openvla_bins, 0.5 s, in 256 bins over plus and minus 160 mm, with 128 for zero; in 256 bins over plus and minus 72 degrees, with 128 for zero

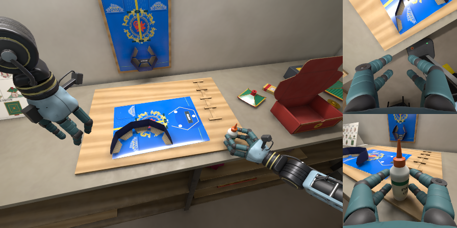R 239 89 624, -64 -43 64, 76 -47 45, 38, tips 19 -27 131, 19 27 131, -19 27 131, -19 -27 131. L -246 46 401, 0 68 73, 94 25 -23, 31, tips 19 24 131, 19 -23 131, -19 -23 131, -19 24 131. Base. Head 0 47. Camera 578, 0 -68 -73

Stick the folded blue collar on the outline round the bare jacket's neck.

128 128 128 128 128 128 137 128 121 128 128 134 128 128 135 128 128 121 128 128 128 128 128 128 128 72 128 128 128 128 128 128 128 128 128 128 128 128 128 128 128 128 128
